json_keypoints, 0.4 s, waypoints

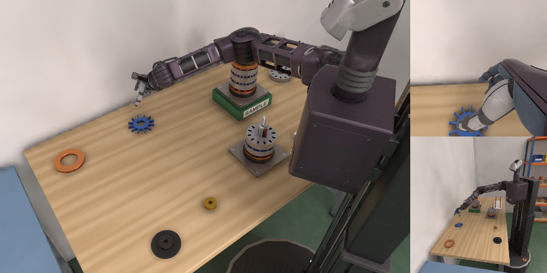R 688 -170 141, 45 28 -85, 52 -85 0, 49, tips 13 -3 104, 13 81 106, 5 37 62, -8 34 55, -18 33 50. Base. Camera 104 586 891, 27 -64 -72, -92 -39 0
{"arm": {"points": [634.1, -203.6, 243.3, 670.2, -141.0, 141.5, 706.2, -199.7, 141.5], "thumb": [12.7, -2.5, 104.4], "index": [12.8, 81.2, 105.5], "middle": [5.0, 36.8, 62.1], "ring": [-8.2, 34.1, 55.5], "little": [-18.0, 32.8, 50.3]}, "base": [0.0, 0.0, 0.000]}

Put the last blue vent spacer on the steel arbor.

{"arm": {"points": [633.1, -201.7, 110.1, 668.8, -138.7, 8.4, 704.9, -197.7, 8.0], "thumb": [12.3, -2.7, 104.9], "index": [12.0, 81.6, 105.4], "middle": [5.0, 36.8, 62.2], "ring": [-8.2, 34.1, 55.6], "little": [-17.8, 32.8, 50.4]}, "base": [-0.1, 0.1, 0.000]}
